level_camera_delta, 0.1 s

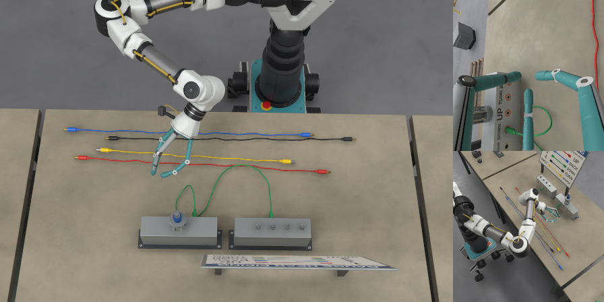R -173 1589 690, -51 64 -57, 43 77 48, 25, tips 0 -19 200, 16 9 200, -17 10 199. Base. Camera 1703, 2 90 43, 100 -2 0

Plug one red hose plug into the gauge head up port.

R447499531500540501499t500500500i501500499m500500500 B500500500
